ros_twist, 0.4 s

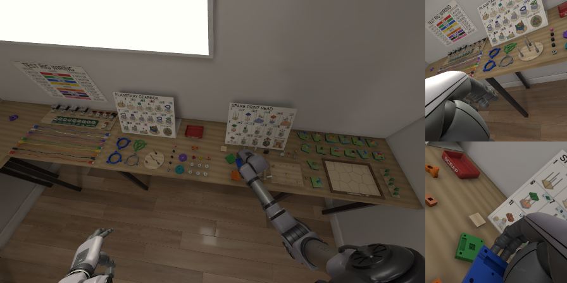R 480 -365 109, 0 0 -100, 97 -26 0, 53, tips 15 13 124, 24 81 126, 5 81 125, -14 80 122, -34 75 109. L 369 320 271, 0 0 -100, -100 0 0, 96, tips 15 12 123, 26 -105 124, 5 -106 125, -16 -106 122, -40 -102 103. Base. Head -28 58. Camera 221 -32 961, 47 -25 -85, -47 -88 0

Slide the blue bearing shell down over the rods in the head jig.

right_twist: {linear: {x: -0.147, y: -0.180, z: 0.061}, angular: {x: 0.00, y: 0.01, z: -0.69}}
right_gripper: {position: 0.039}
right_thumb: {thumb_x: 0.000, thumb_y: 0.000, thumb_z: 0.000}
right_index: {index_x: 0.000, index_y: 0.000, index_z: 0.000}
right_middle: {middle_x: 0.000, middle_y: 0.000, middle_z: 0.000}
right_ring: {ring_x: 0.000, ring_y: 0.000, ring_z: 0.000}
right_little: {little_x: 0.000, little_y: 0.000, little_z: 0.000}
left_twist: {linear: {x: 0.000, y: 0.000, z: 0.000}, angular: {x: 0.00, y: 0.00, z: 0.00}}
left_gripper: {position: 0.096}
left_thumb: {thumb_x: 0.000, thumb_y: 0.000, thumb_z: 0.000}
left_index: {index_x: 0.000, index_y: 0.000, index_z: 0.000}
left_middle: {middle_x: 0.000, middle_y: 0.000, middle_z: 0.000}
left_ring: {ring_x: 0.000, ring_y: 0.000, ring_z: 0.000}
left_little: {little_x: 0.000, little_y: 0.000, little_z: 0.000}
cmd_vel: {linear: {x: 0.000, y: 0.000}, angular: {z: 0.000}}
head: {pan: 0.00, tilt: 0.00}
